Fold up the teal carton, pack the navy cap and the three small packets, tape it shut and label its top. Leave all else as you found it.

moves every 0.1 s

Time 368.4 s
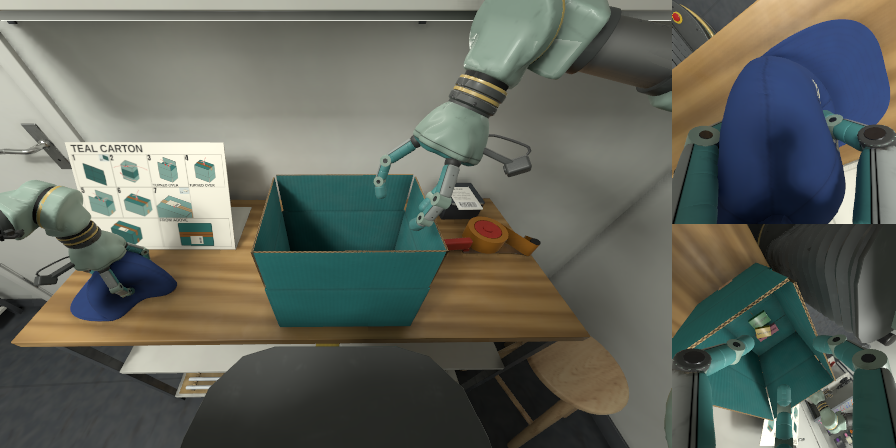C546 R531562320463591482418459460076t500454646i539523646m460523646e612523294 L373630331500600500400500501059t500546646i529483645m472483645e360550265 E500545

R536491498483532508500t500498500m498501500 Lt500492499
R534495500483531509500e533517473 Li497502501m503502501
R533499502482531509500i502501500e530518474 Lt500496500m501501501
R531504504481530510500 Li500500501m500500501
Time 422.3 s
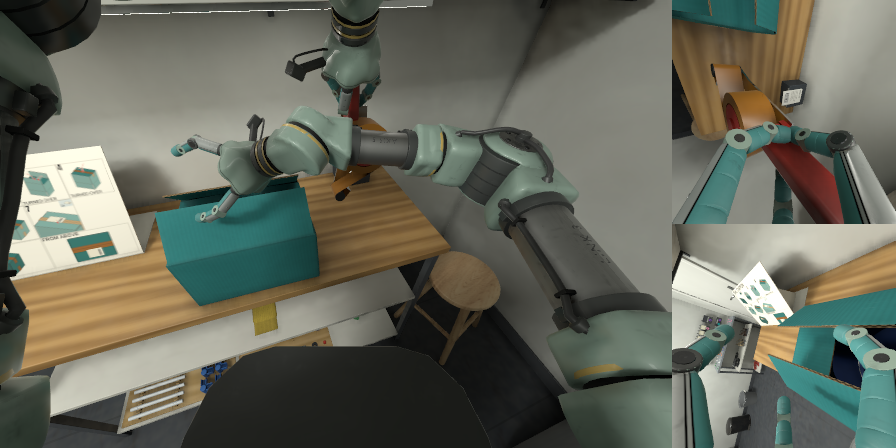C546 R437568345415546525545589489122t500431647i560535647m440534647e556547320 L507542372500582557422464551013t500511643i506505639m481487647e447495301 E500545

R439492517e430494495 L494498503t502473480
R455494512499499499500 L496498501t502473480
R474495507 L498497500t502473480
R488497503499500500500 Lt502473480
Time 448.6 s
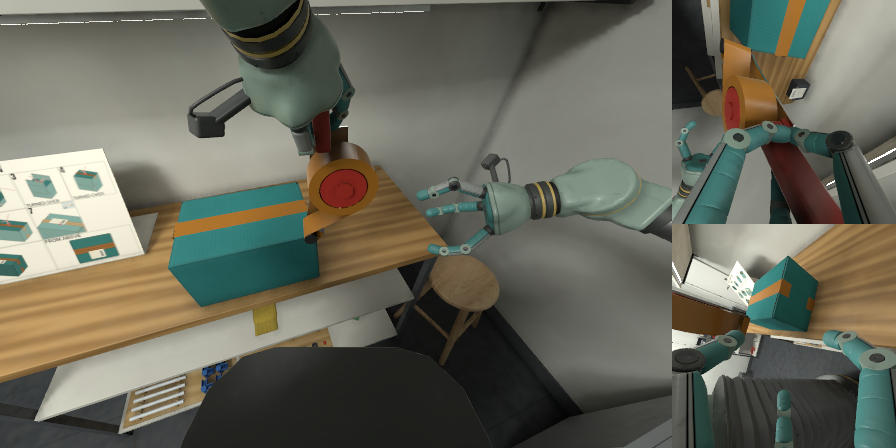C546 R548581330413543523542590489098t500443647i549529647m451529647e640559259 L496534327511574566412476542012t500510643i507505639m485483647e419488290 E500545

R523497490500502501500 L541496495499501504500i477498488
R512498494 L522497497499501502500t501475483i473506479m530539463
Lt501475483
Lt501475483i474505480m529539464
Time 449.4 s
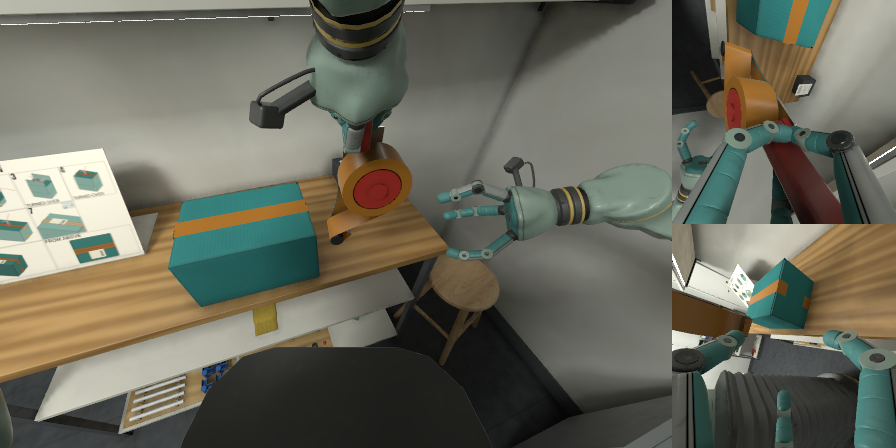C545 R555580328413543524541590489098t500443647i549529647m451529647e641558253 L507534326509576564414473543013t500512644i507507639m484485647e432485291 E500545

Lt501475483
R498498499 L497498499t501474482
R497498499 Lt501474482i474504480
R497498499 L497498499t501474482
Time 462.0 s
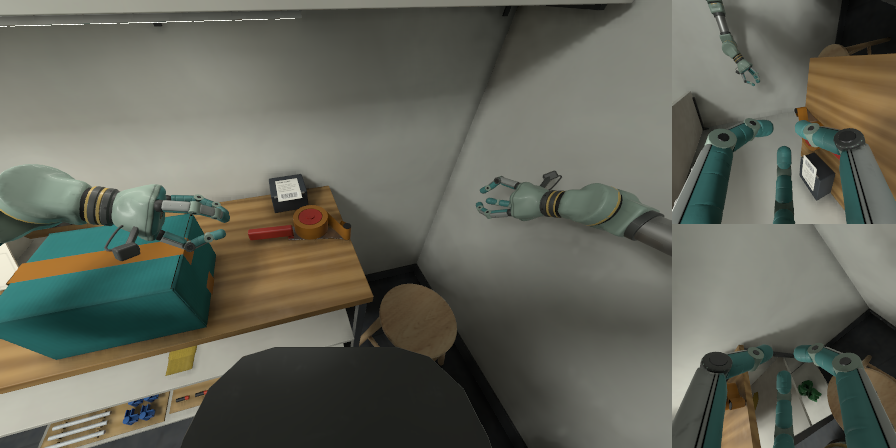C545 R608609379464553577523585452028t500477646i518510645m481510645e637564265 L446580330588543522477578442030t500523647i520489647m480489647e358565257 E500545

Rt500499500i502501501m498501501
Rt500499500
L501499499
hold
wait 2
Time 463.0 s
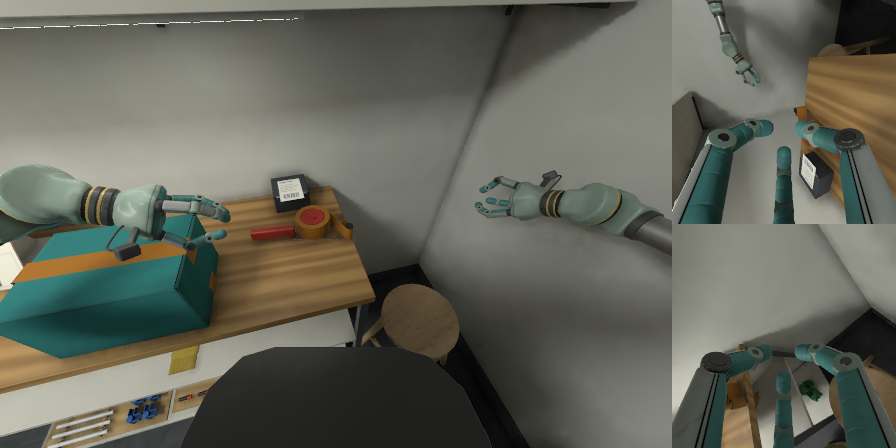C545 R607609379464553577523585452032t500476646i520511646m479512646e636564265 L446580330587543522477578442030t500523647i520489647m480489647e356565257 E500545

B501533513
B501542516
L495500499 B501550519
B500557522
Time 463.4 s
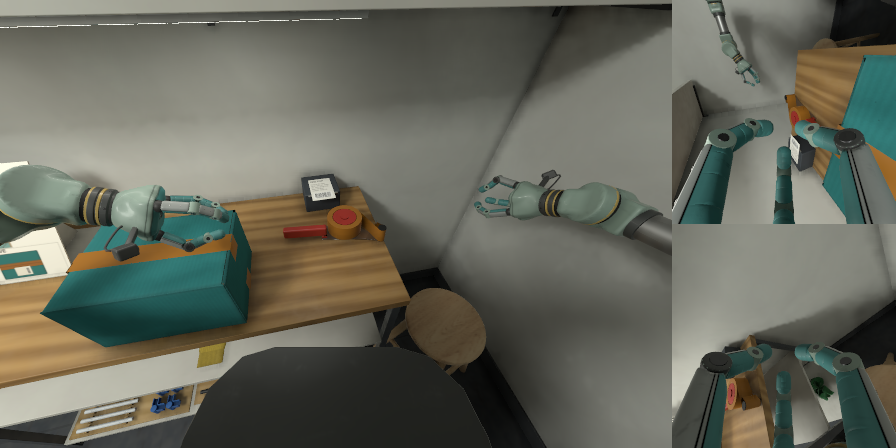C546 R607608379464553577523585452032t500476646i520511646m479512646e640564264 L446580330588543522477578442030t500523647i520489647m480489647e361565257 E500545

B500562524
B500566525
R499497498500500500500 B500568526
B500569527
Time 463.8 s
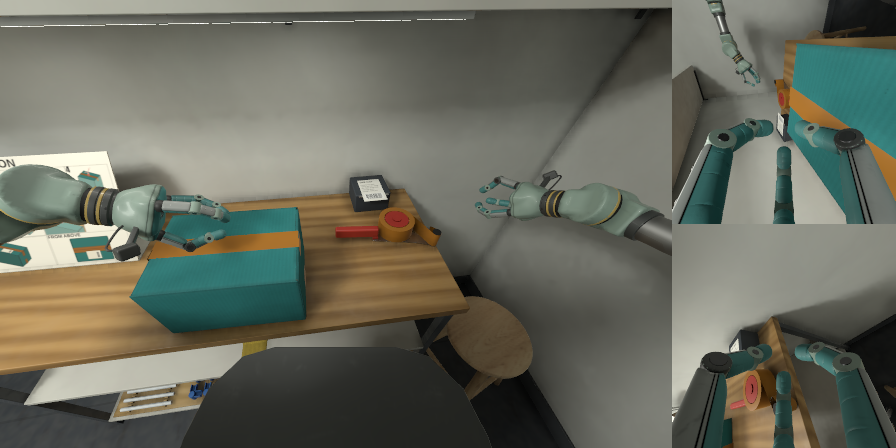C546 R607609379464553577523585452032t500476646i520511646m479512646e637564265 L446580330588543522477578442030t500523647i520489647m480489647e357565257 E500545

R499498499 B500568526
B500565525
B500560523
B500554521
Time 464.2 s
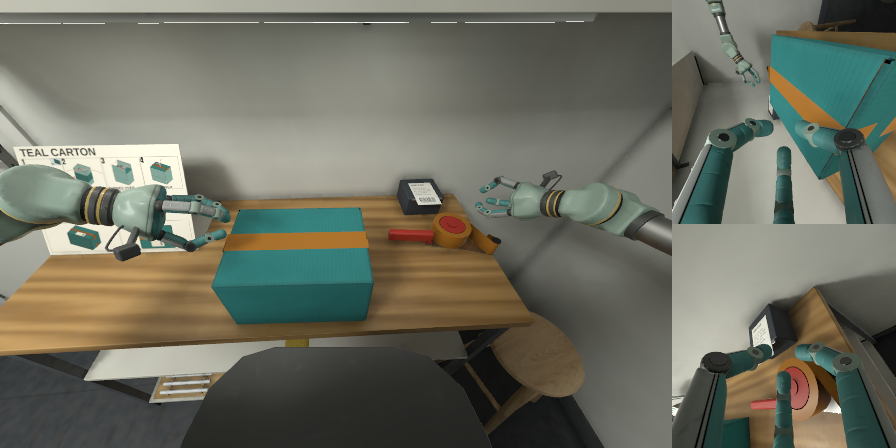C546 R608608379464553577523585452032t500476646i520511646m479512646e642564264 L447580330588542522477578442030t500523647i520489647m480489647e362565258 E500545

B501546518
B501538515
B500529511
B500519507
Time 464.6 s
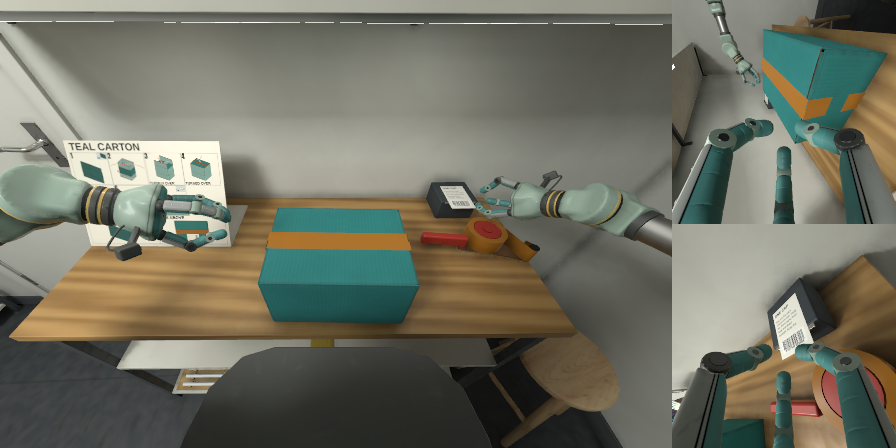C546 R608608379464553577523585452032t500476646i520511646m479512646e640564264 L447580330588542522477578442030t500523647i520489647m480489647e360565257 E500545

hold
hold
L504498499500500500500
hold
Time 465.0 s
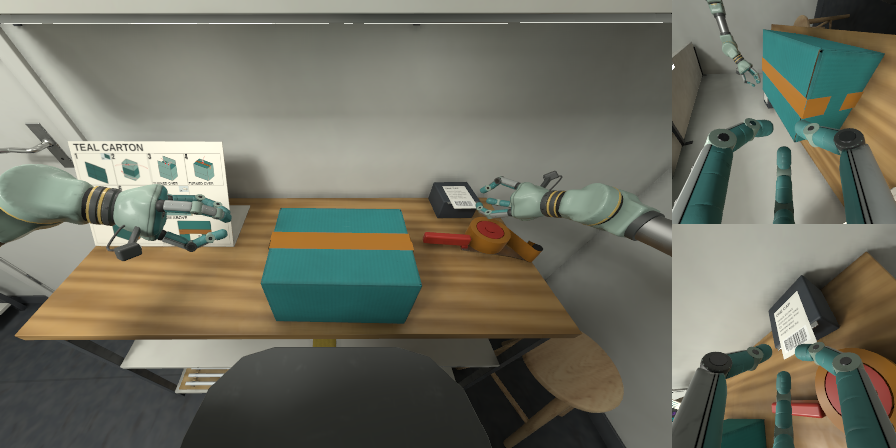C545 R608609379464553577523585452032t500476646i520511646m479512646e637564265 L446580330588543522477578442030t500523647i520489647m480489647e357565257 E500545

hold
hold
hold
hold
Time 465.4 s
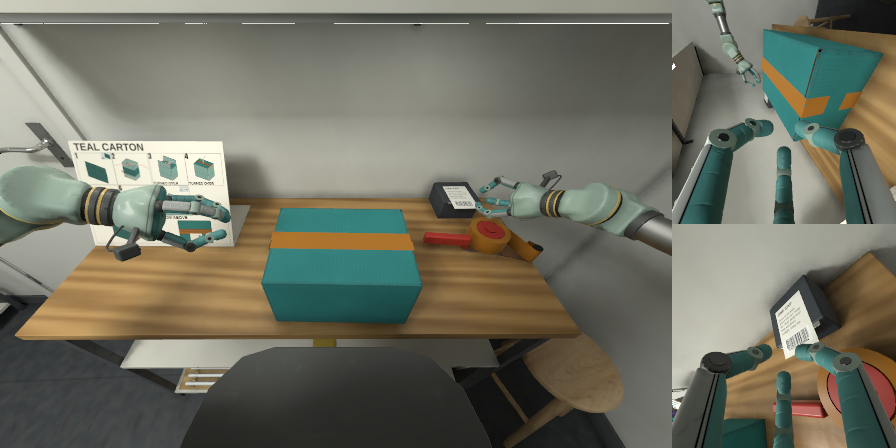C545 R608608379464553577523585452032t500476646i520511646m479512646e638564265 L446580330588542522477578442030t500523647i520489647m480489647e358565257 E500545

L501499499
hold
L500499499
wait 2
R500518498500501500500
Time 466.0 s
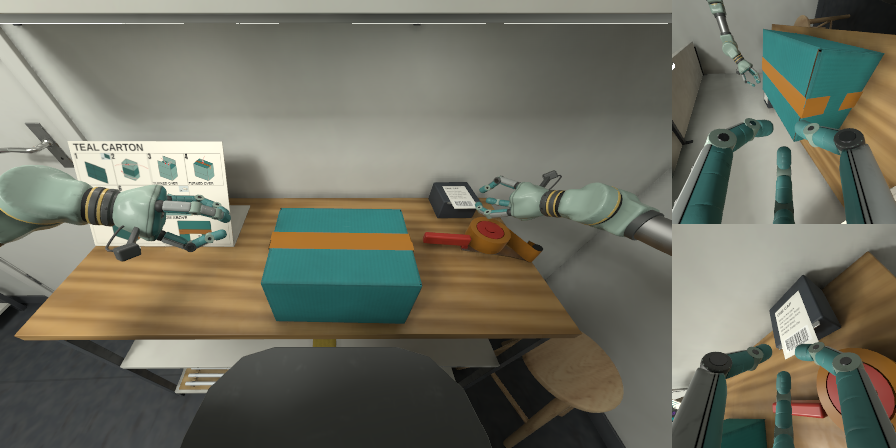C545 R608608379464553577523585452032t500476646i520511646m479512646e637564265 L446580330588542522477578442030t500523647i520489647m480489647e358565257 E500545

R501534498500502500500
R501535498
R502522498
hold
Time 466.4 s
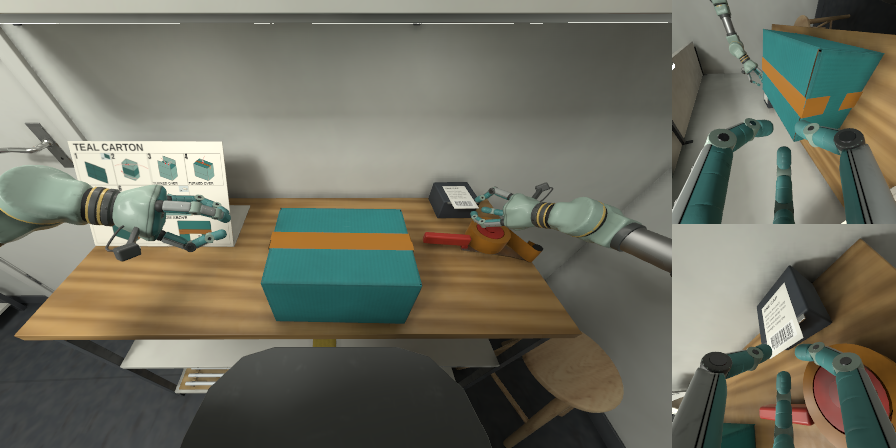C546 R608618379465553577522585452032t500476646i520511646m479512646e636568266 L446580330588542522477578442030t500523647i520489647m480489647e358565257 E500545

R500502498
hold
hold
R497502502
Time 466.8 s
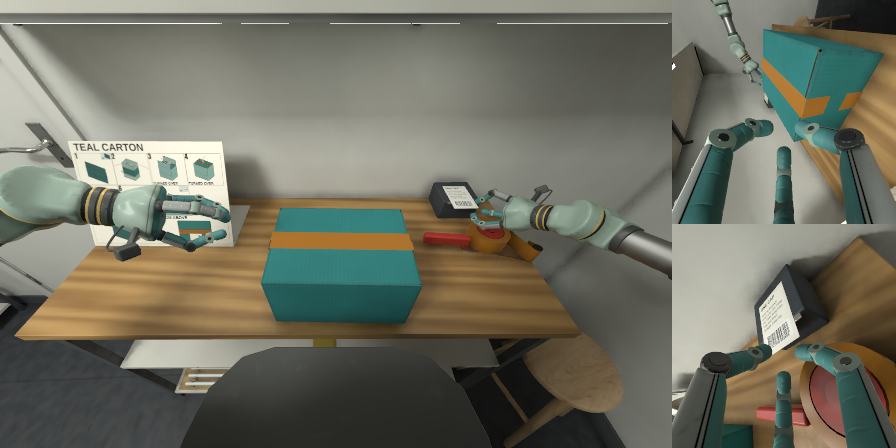C545 R608619379465553577522585452032t500476646i520511646m479512646e637568266 L446580330588542522477578442030t500523647i520489647m480489647e358565257 E500545

R494505505500499500500
R489510510t500503499i495498498m505498498
R487513514t500502500i499500500m502499500
R488512516500499500500t500502499i497498499m503499499
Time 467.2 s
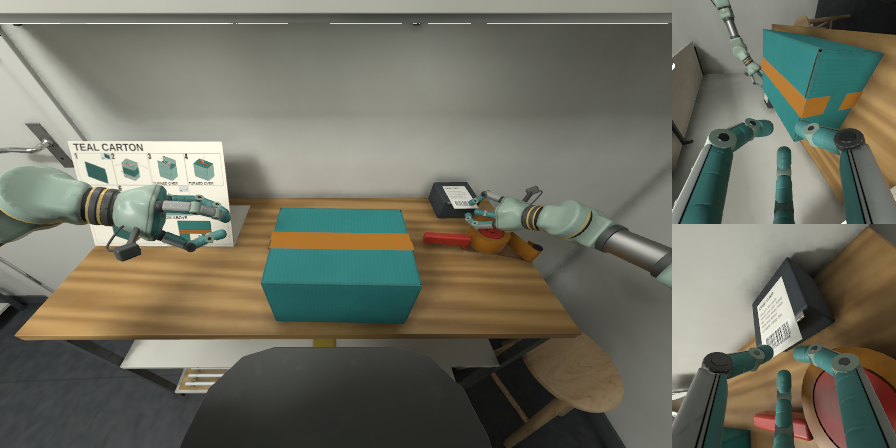C545 R605622382464553577522585452027t500478646i518511646m482511646e635570269 L446580330588542522477578442030t500523647i520489647m480489647e358565257 E500545

R491507516t500501501i501500501m500500501
R494503513t500502500i498499500m502499500
R496501509t500500501i501501501m499500501
R498499505
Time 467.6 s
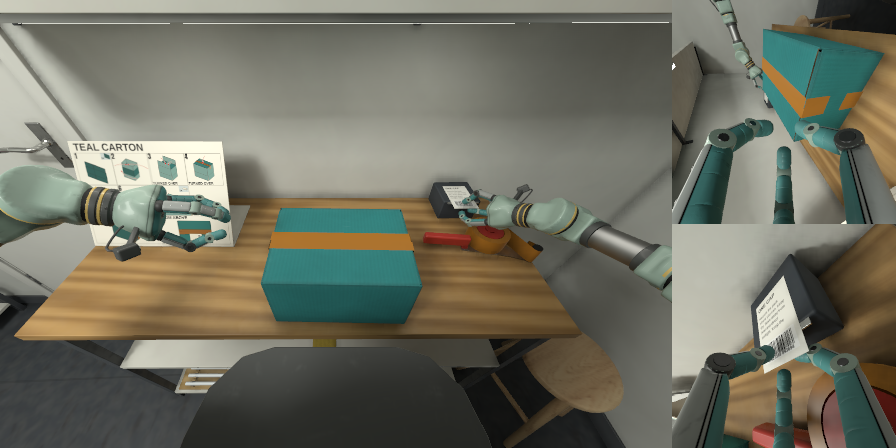C546 R603624387464553577523585452026t500479646i518510646m482510646e632573273 L446580330588542522477578442030t500523647i520489647m480489647e358565257 E500545

hold
hold
Rt500505500i497498500m503498500
Ri496498500m504498500
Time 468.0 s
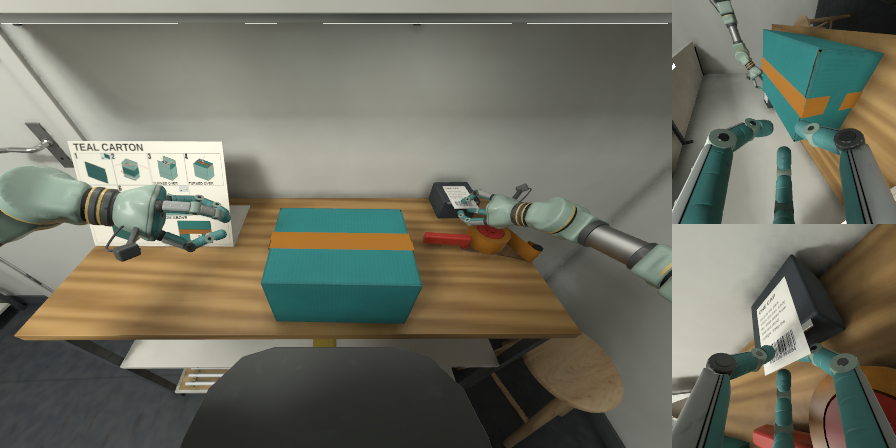C545 R603624387464553577523585452025t500480647i518511647m482510647e631573274 L446580330588542522477578442030t500523647i520489647m480489647e358565257 E500545

R500498499t500506500i496497500m504498500
Rt500505500i496497500m504498500
Rt500505500i496497500m504498500
Rt500505500i495498500m504498500
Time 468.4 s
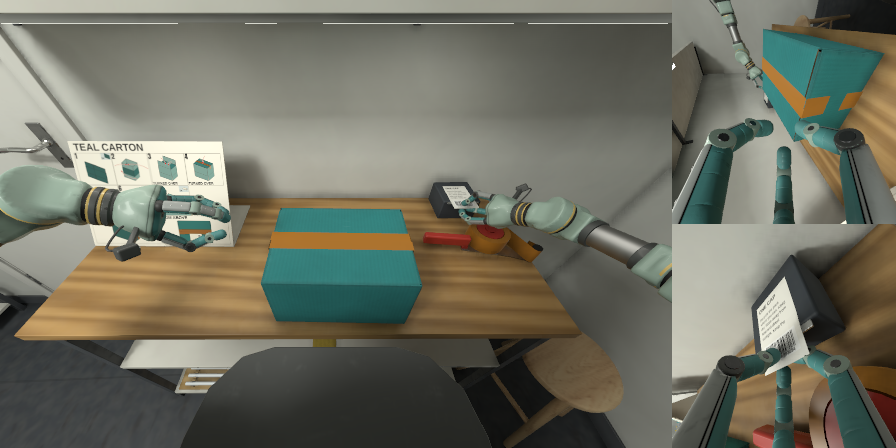C545 R603624387464553577523585452013t500487647i513507647m487508647e631573274 L446580330588542522477578442030t500523647i520489647m480489647e358565257 E500545

Rt500505500i495498500m504498500
Rt500501500i495498500m504497500
Ri495497500m505497500
Ri495496499m505497499
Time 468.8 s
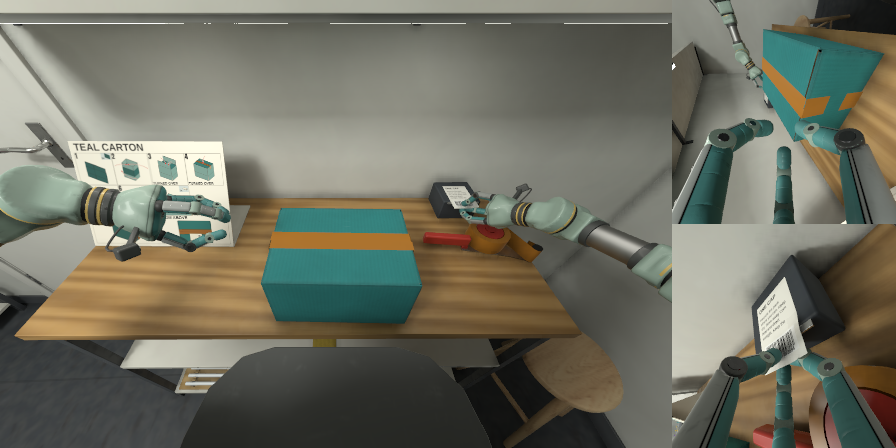C545 R603624387464553577523585452006t500488648i508505648m491505647e631573274 L446580330588542522477578442030t500523647i520489647m480489647e358565257 E500545

Ri495496499m506497499
Rt500505497i496497497m504497497
Rt500508496i492495495m507496495
hold
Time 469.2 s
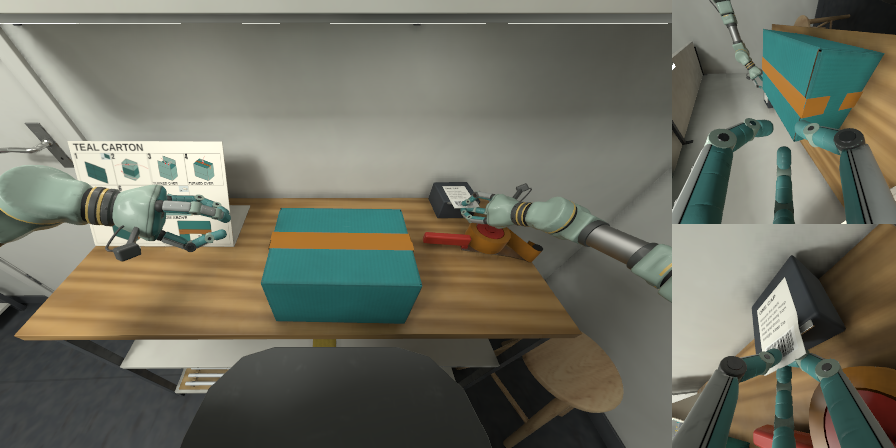C545 R603624387464553577523585452001t500489647i506504647m494504646e631573274 L446580330588542522477578442030t500523647i520489647m480489647e358565257 E500545

hold
Rt500507497
hold
hold
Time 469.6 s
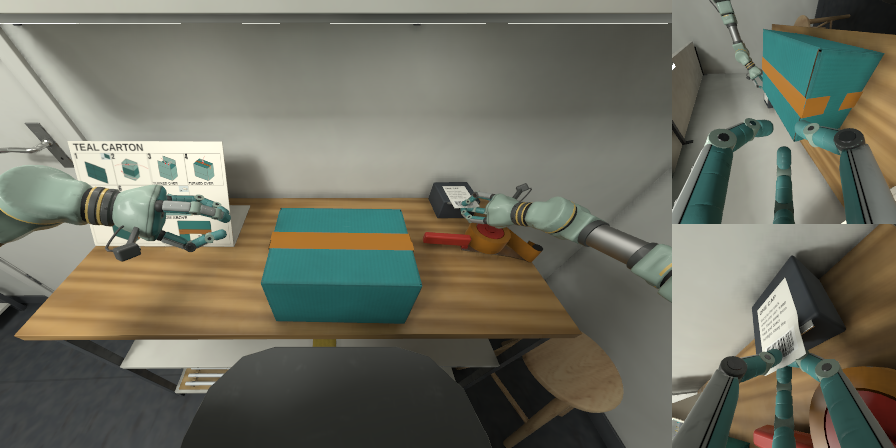C545 R603624387464553577523585452001t500489647i506504647m494504646e631573274 L446580330588542522477578442030t500523647i520489647m480489647e358565257 E500545

R500497497 L501499499501501501500
R501496495 L502499498503502502500
R502493490 L505499498506504504500
R503488485 L507499497509506506500
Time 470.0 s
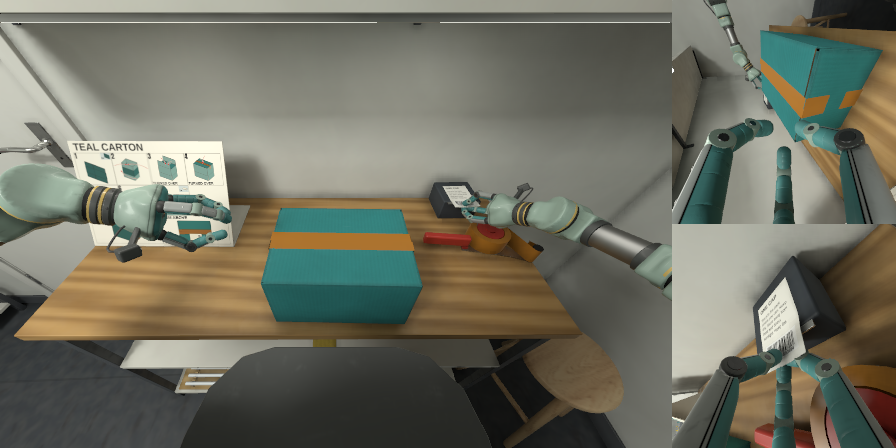C546 R603623386464553577523585452001t500489647i506503647m494504646e632573273 L447580329587544522474579445030t500523647i520489647m480489647e358565257 E500545

R505479478 L510499496512509508500
R506468474 L512500495515511510500
R506460472t500507497i492496495m507496496 L514500496517513511500
R505453472i491495495m508496496 L514500497518513512500
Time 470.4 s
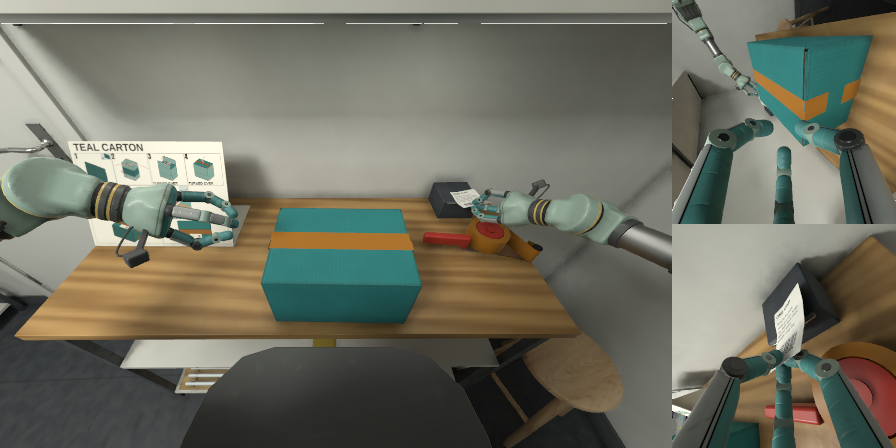C545 R605614379464553577523585452000t500491646i506503646m494503646e636567267 L451581328585549519460584462030t500523647i520489647m480489647e359566261 E500545

R499445472499497499500t500508496i490494494m509495495 L514500497518514512500
R490439471498493499500t500509495i489494493m510494494 L514500496517514512500
R474440469497486497500t500510495i488493492m511494493 L514500496517514512500
R459445466496480496500i487492491m512493492 L514500495517515511500
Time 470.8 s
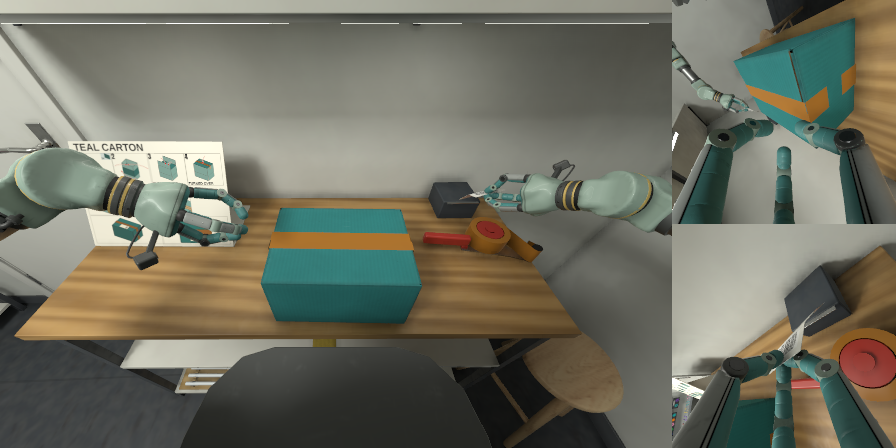C545 R601596370459555572528583452000t500491646i505503646m494503646e640559259 L455581328581556516445582486030t500523647i520489647m480489647e361566267 E500545

R448451463495475494500t500510494m513493492 L514500496517515511500
R442454462495472494500 L514500496517516511500
R439456461495470495500 L514500496516516511500
R438459461496469496500e492484519 L514500496516516511500
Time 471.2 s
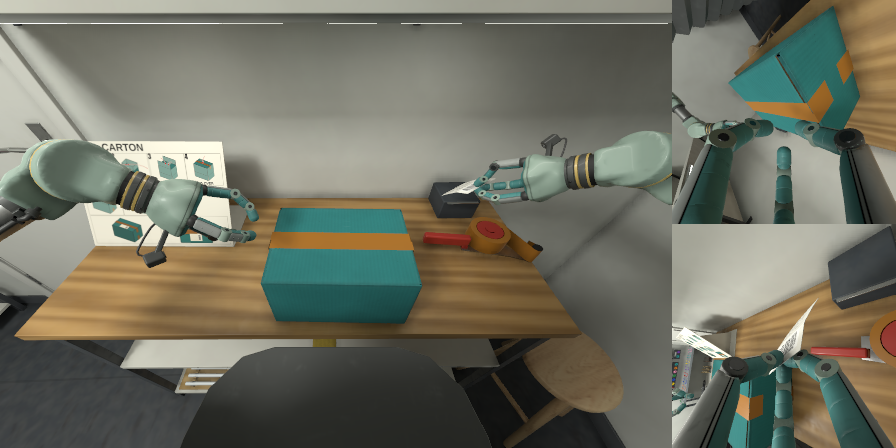C545 R585584360446561558544579458000t500491646i505503646m494503645e640554259 L459582327577562514437577507030t500523647i520489647m480489647e364566272 E500545

R436463461497468497500e491485522 L515500496516517511500
R436466461498468498500e488484527 L514500496516517510500
R433471461498467500500 L514500496515517510500
R432474461499466501500 L514500496514517510500
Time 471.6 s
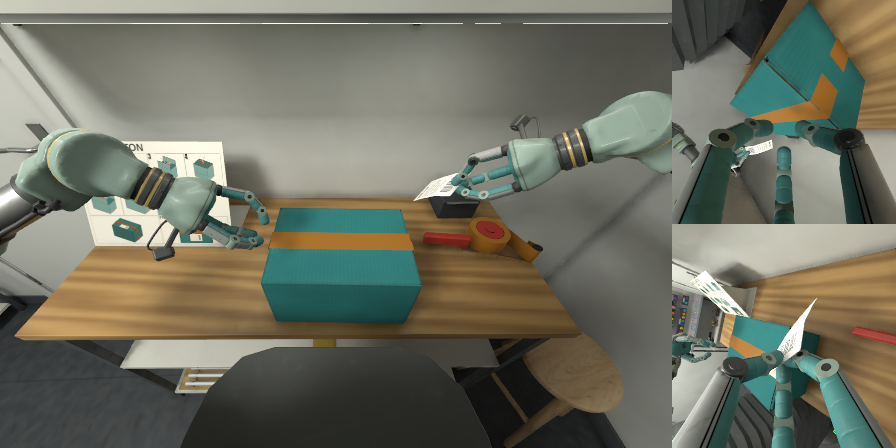C545 R565573348431564534558577473000t500491646i505503646m494503645e637550266 L463582326572568512432566532030t500523647i520489647m480489647e367565279 E500545

R431481462499466503500 L515500496514518510500
R431488462499465504500 L515500495514519510500
R430497463499465504500 L515501495514519510500
R429504463499465505500 L515500496514519510500
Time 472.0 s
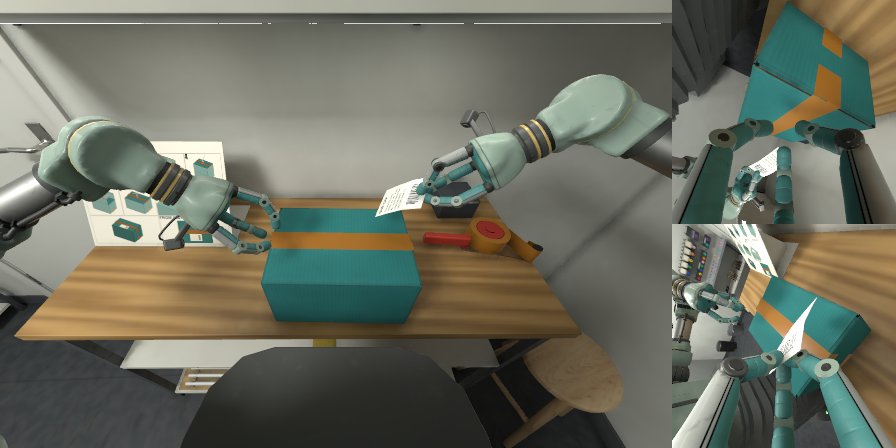C546 R543569336422562506562578495000t500491646i505503646m494503645e631549278 L468583324567574509435552554030t500523647i520489647m480489647e372563285 E500545

R429511463499465505500e463510549 L514501496513519509500
R430517464499466506500e458514549 L514500496513519509500
R438525470499472506500e460518543 L513500496512518508500
R449533477499479505500 L511500496510515507500
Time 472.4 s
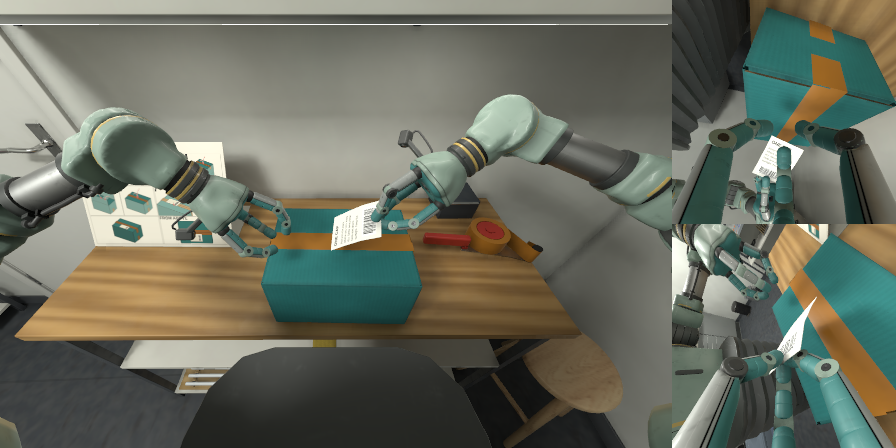C546 R519575323422557474554582518000t500491646i505503646m494503645e620552293 L473584323560580506445536575030t500523647i520489647m480489647e376560291 E500545

R465534486499488504500 L508499497507512505500
R478530492 L506499497505508504500
R489520496
hold
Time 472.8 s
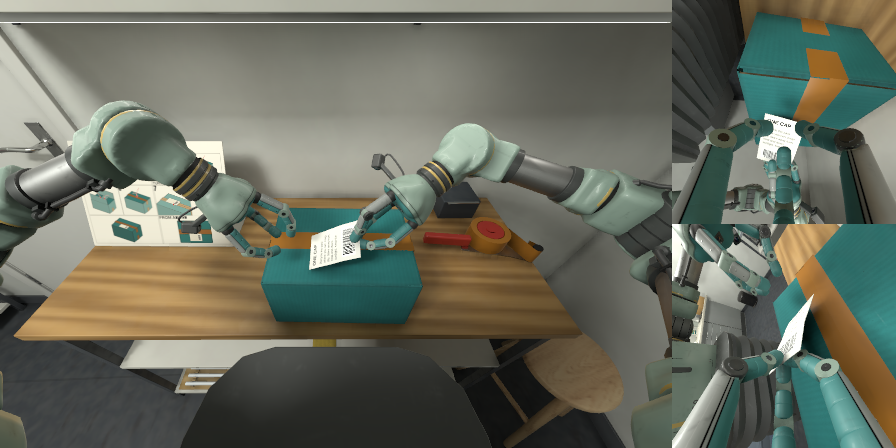C546 R511584321423555468551584521000t500491646i505503646m494503645e614559298 L474584322557582506450529582030t500523647i520489647m480489647e379558294 E500545

hold
R499501499
hold
hold
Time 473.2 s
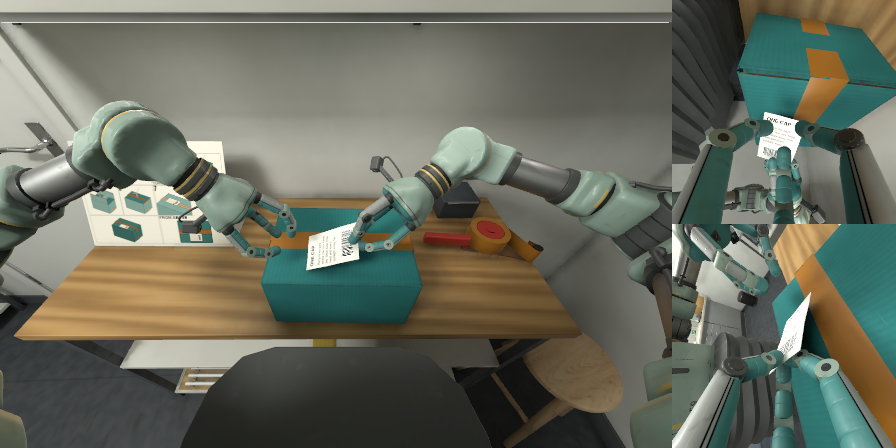C546 R511585321423555468551584521000t500491646i505503646m494503645e613559299 L474584322557582506451529582030t500523647i520489647m480489647e379558294 E500545

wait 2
R501498499
R502498499
hold
R501499499
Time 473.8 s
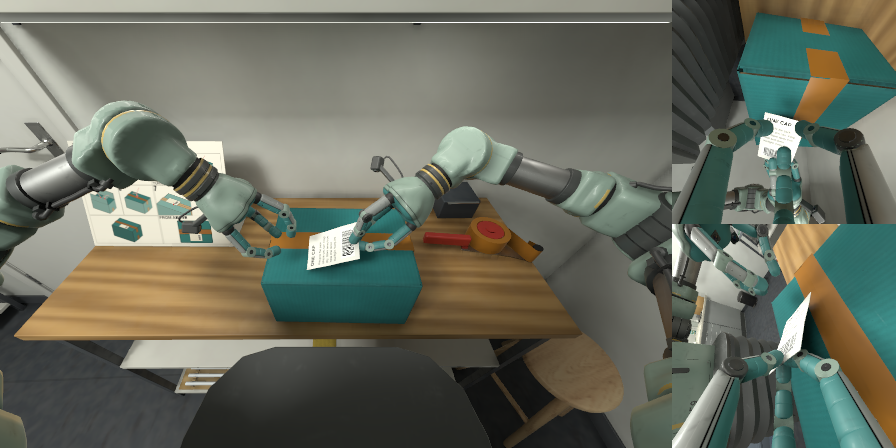C546 R511585321423555468551584521000t500491646i505503646m494503645e613559299 L474584322557582506450529582030t500523647i520489647m480489647e379558294 E500545

hold
hold
R505505498 L504499499
R509511497 L509501499
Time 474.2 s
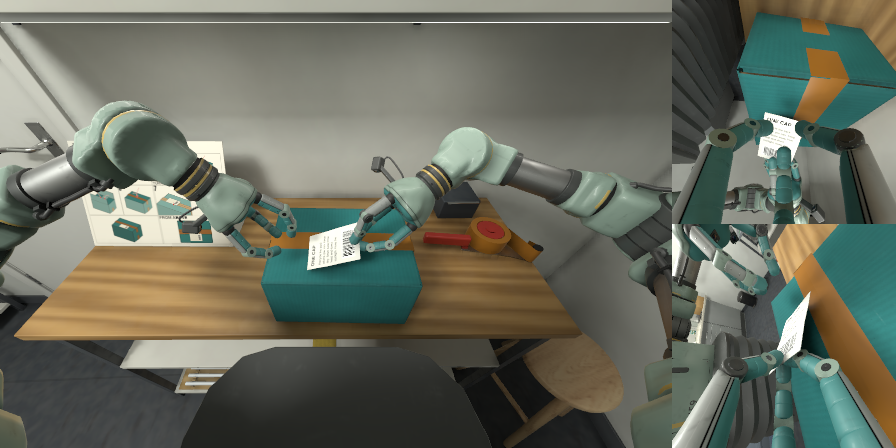C546 R512585321423555468551584521000t500491646i505503646m494503645e614559298 L475584322557582506450529582030t500523647i520489647m480489647e379558294 E500545

R515519497500500501500 L519503498
R517524497 L528506498
R515523498499500501500 L535507498
R511519498499500501500 L538509498
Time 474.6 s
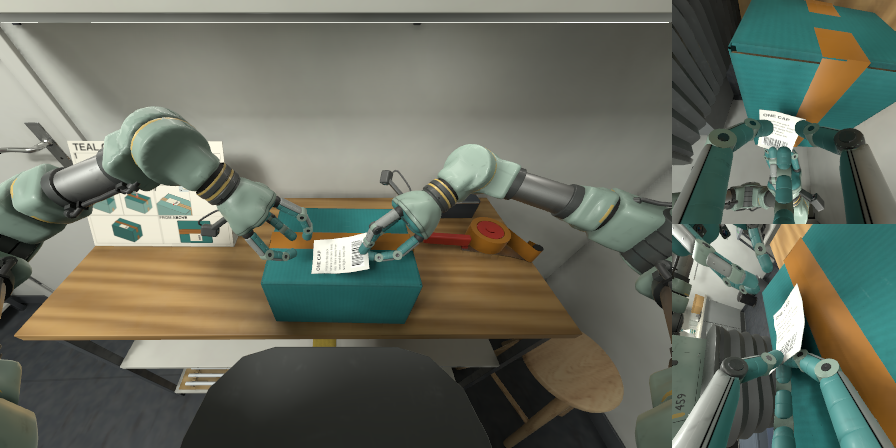C546 R516592320422554468550584521000t500491646i505503646m494503645e617563295 L482586322557582505450529582030t500523647i520489647m480489647e384559299 E500545

R506512499 L539512498
L537516498
R501501499 L529520497
L519522498
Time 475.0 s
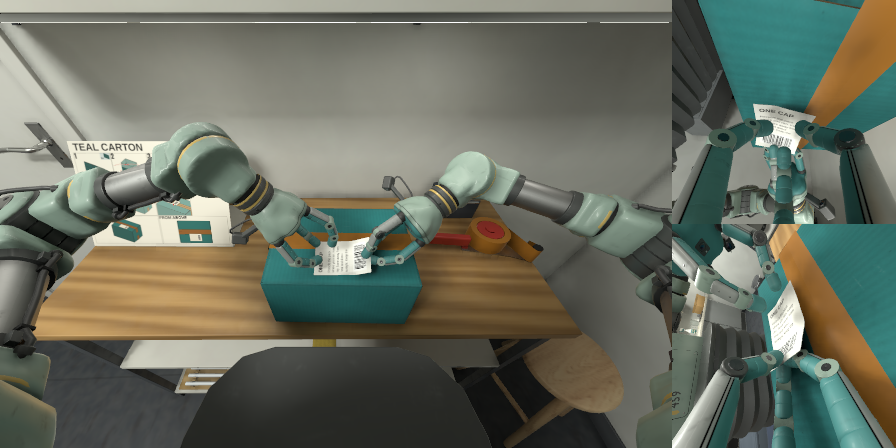C546 R518595320422553467549585520000t500491646i505503646m494503645e617565294 L494591322557582505450529582030t500523647i520489647m480489647e393562306 E500545

L509520498
L503514498
L501508498
Rt500510495 L500506498
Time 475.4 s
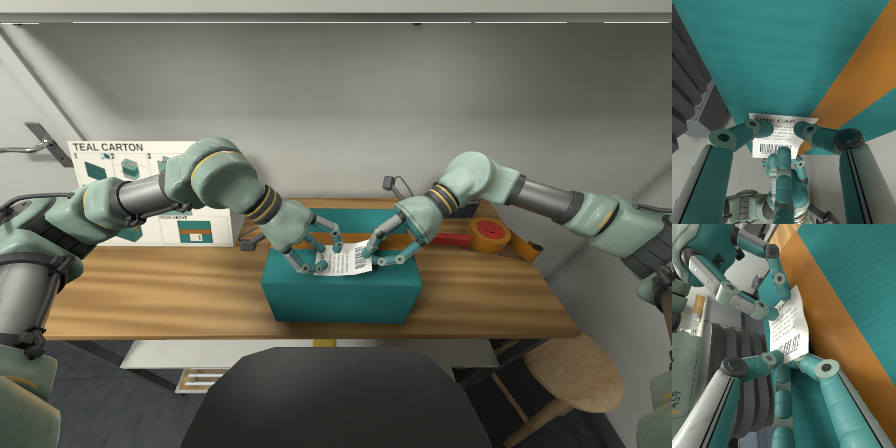C546 R518595320422553467549585520000t500491646i505504646m494503645e617565294 L495595322557582506450528582028t500521646i519489646m480489647e395565307 E500545

Li501500500
Lt500503501
hold
Lt500504502i502500501
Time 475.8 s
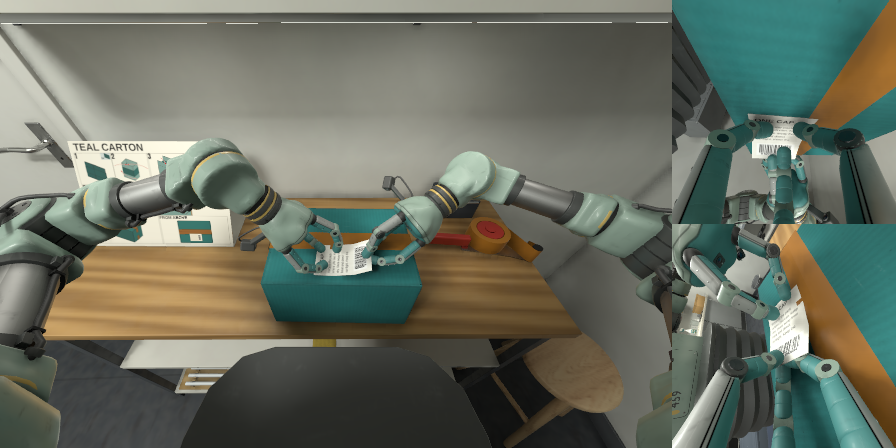C545 R518595321422553467549585520000t500491646i505504646m494503645e617565294 L495595322557582507450528582028t500520645i518488646m480489647e395565307 E500545

Lt500505502i503501501
hold
R499499499 Lt500506503
Li504501501
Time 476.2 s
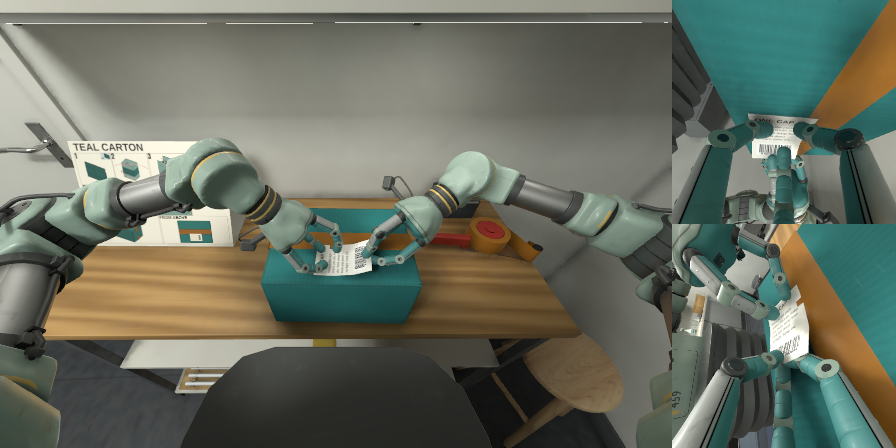C545 R518595321422553467549585520000t500491646i505504646m494503645e617565294 L495595322557582507450528582028t500521645i518488646m480489647e395565307 E500545

Lt500507503
R499499499 Li504501502
Lt500508503
Li505501502
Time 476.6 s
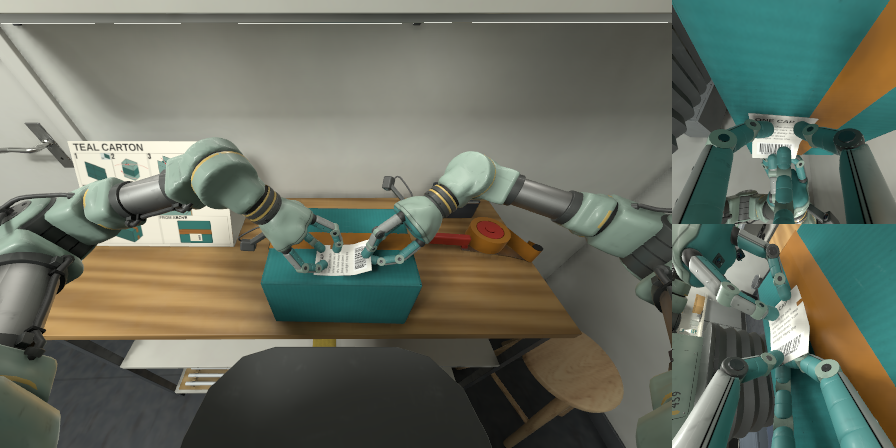C545 R517595321422553467549585520000t500491646i505504646m494502645e617565295 L495595322557582507450528582028t500521646i519489646m480489647e395565307 E500545

Lt500508503
Lt500509503
Rt500505498i494496496m507497497
Rt500500499i499500500m501500500 Lt500509504i506500502
Rt500499500i501501500m499501500
Rt500497500i502501500m498501500 Lt500510504
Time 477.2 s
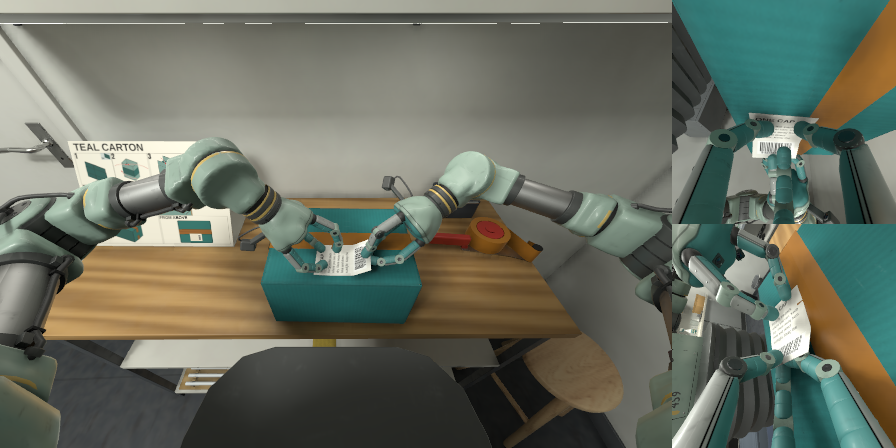C545 R517595321422553467549585520001t500490646i505505646m492503646e617565295 L495595322557582507450528582028t500521646i519489647m480489647e395565307 E500545

Rt500496500i504501500m497502499 Li506500501
Rt500493500i509504500m495504500
Rt500495500i511504500m495504500 Lt500511503i507499501
Ri512505501m496503501
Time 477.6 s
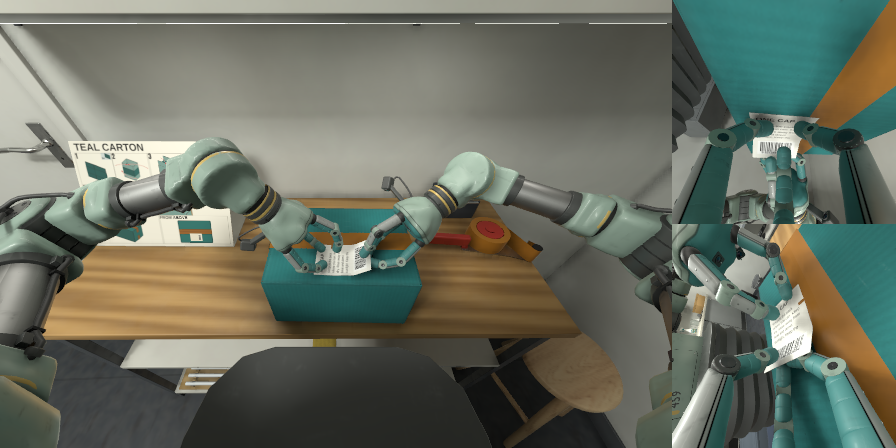C545 R517595320422553467549585520011t500483646i508507644m488507646e617565295 L495595322557582507450528582029t500522647i520489646m480489647e395565308 E500545

Ri513504502
Ri513504503m498501500 Lt500511503i506499502
Ri513503504m499501500
Ri513503504 Li505498502
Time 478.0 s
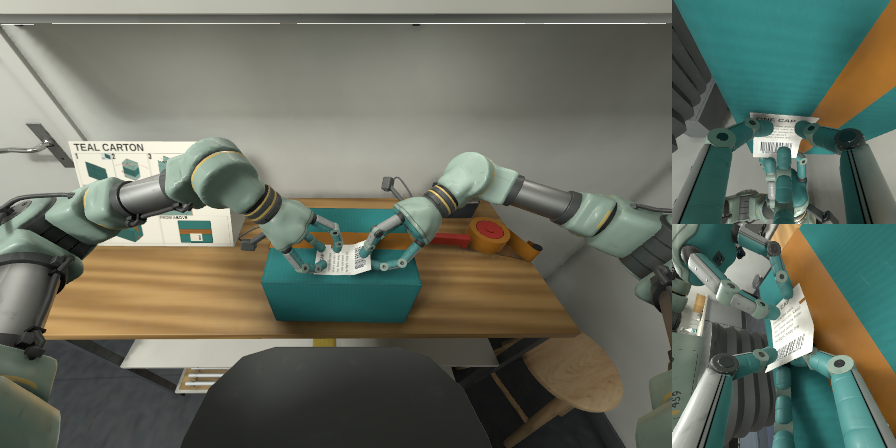C545 R517595320422553467549585520016t500483646i512508644m485508646e617565295 L495595322557582507450528582030t500523646i520489646m480489647e395565308 E500545

Ri513503504
Ri513504504 Lt500511503
Ri512504505
Ri512504505 Li505498503
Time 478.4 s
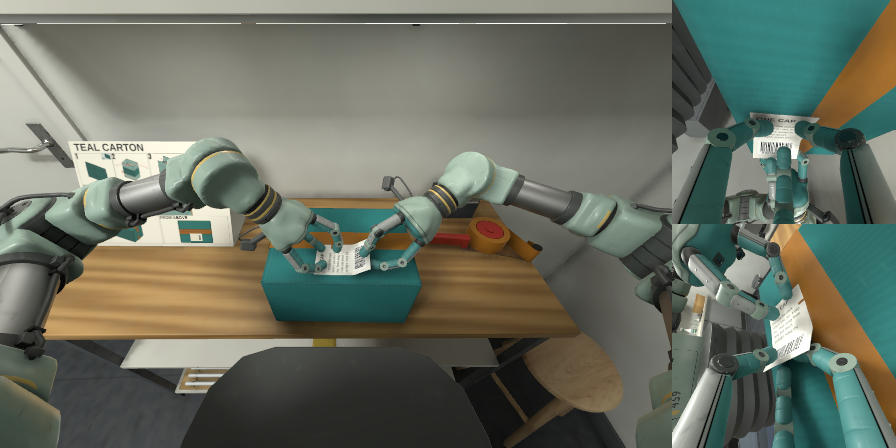C545 R517595321422553467549585520022t500483646i521510647m485508646e617565295 L495595322557582507451528582029t500522646i520489646m480489647e395565308 E500545

Ri498500500 Li505497503
Ri493499499
Ri492499498
R500499499 L500505499
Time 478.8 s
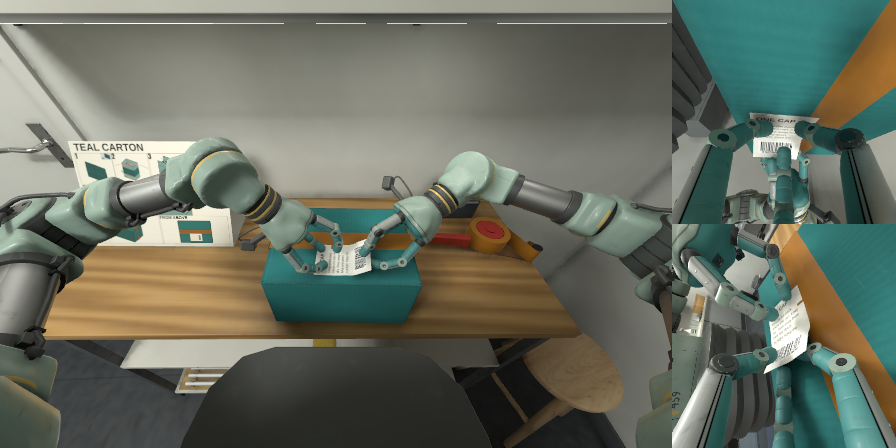C545 R517595321422553467549585520020t500483646i518510648m485508646e617565295 L495595322557582506451528582029t500522646i520489647m480489647e395565307 E500545

R502499499i497499499 L500504499
R506498499t500499500i499499499m499501500 L500503499i506498502
R510497499
R517496501t500496500i503501500m497502500
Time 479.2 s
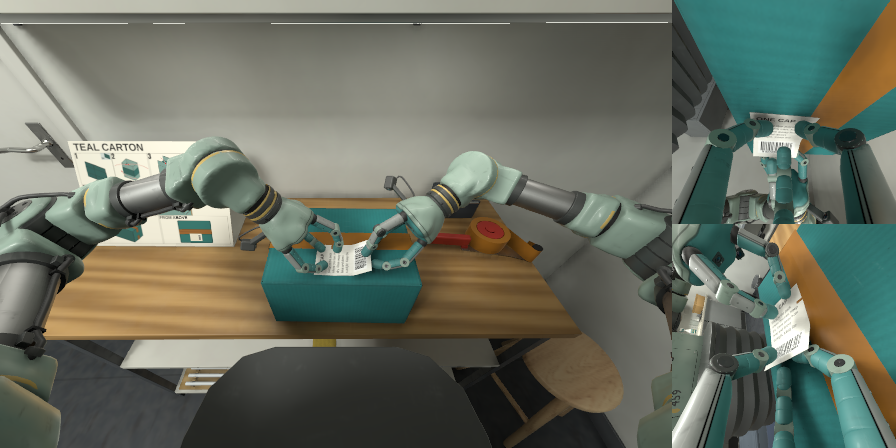C545 R519595321422553467549585520020t500482646i515509646m485509646e618565294 L496595322557582506451529582029t500523646i520489647m480489647e395565307 E500545

R524494505501503498500
R530492513503507494500t500492500i507504500m493504500 Li506498502
R532489524504513488500i506504500
R529491528505514486500t500495500i505503500m494503500
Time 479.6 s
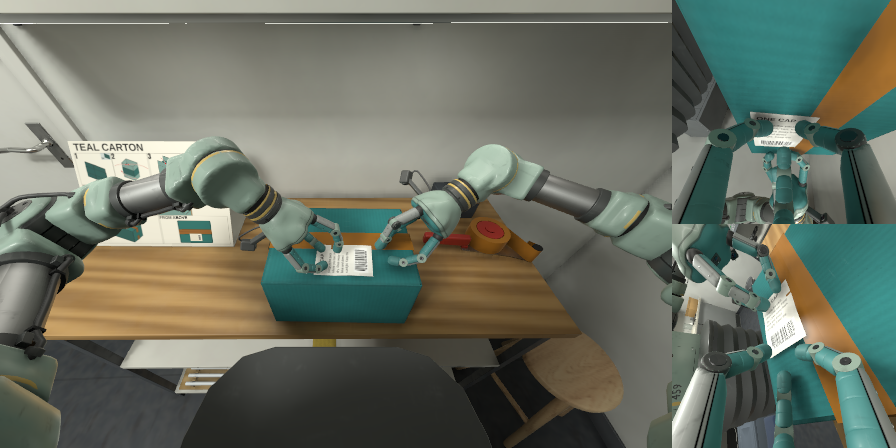C545 R527593324423558473555582519033t500475646i521512646m479512646e622562290 L495595322557582506450529582030t500523646i520489647m480489647e395565307 E500545

R520499523504512488500
R512507514502508492500
R505510507 Lt500509503
R502509503 L502503499
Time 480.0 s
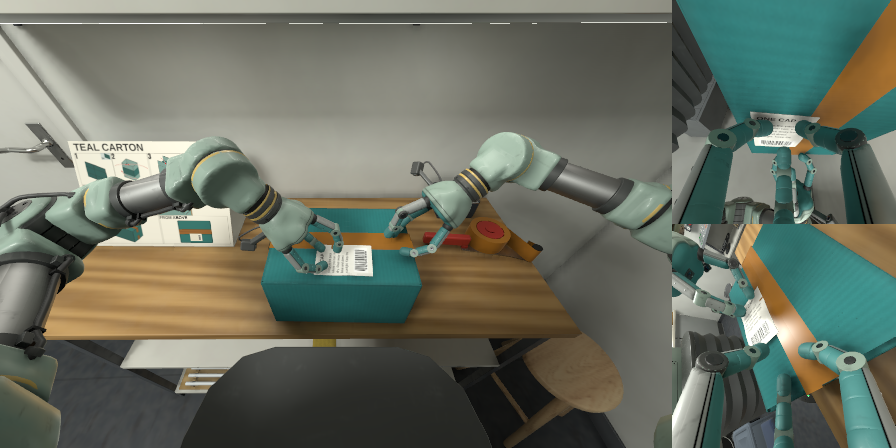C545 R533594330427566483565575514039t500473646i524514646m476514646e623558289 L496595322557582506450529582030t500523646i520489647m480489647e395565307 E500545

L506503499
L513503499i506497502
Ri501502501 L521503499t500508503
R499501499m501502501 L527504498t500506502
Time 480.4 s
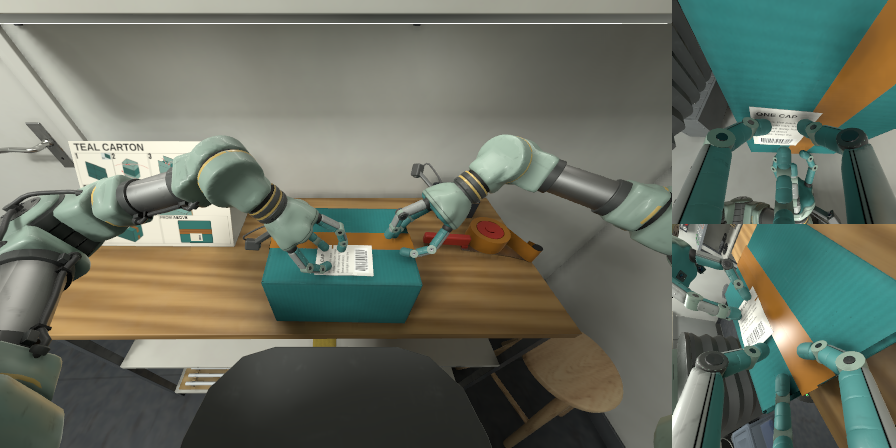C545 R533595331428567484565574514038t500473646i523512646m475512646e624559289 L498594322557582507450528582034t500526647i522487647m480489647e398565309 E500545

Ri502503501m501503501 L530504498t500505502i503499501
L531504498t500503502e528500515
Ri503504502m501504501e499499501 L532505498i502499501
L533504497t500501501i502500501
